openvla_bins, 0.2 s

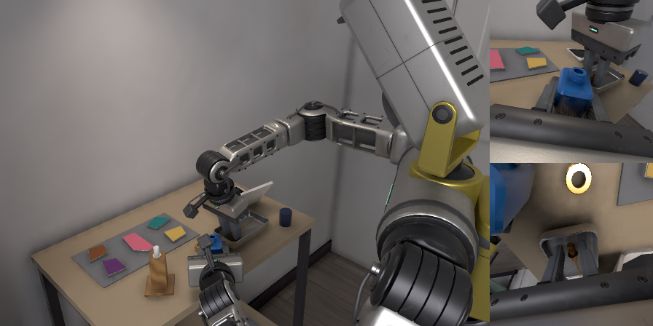R -33 171 1047, 17 78 60, -75 -29 59, 24. L -74 193 954, -14 -27 95, 99 -5 13, 40. Base. Camera 627, 0 -90 -43

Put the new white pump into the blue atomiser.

128 125 127 128 128 128 55 128 128 128 128 128 128 70 128 128 128
